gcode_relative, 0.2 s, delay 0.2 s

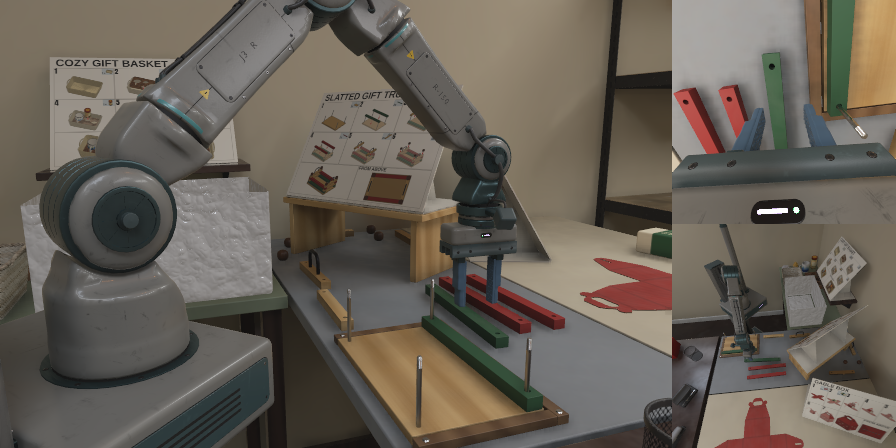R 508 -289 62, -1 0 -100, -68 74 0, 46. Base. Camera -310 -475 350, 86 47 -20, 47 -88 -2

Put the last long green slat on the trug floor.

G91 G1 X1.1 Y0.4 Z-0.4
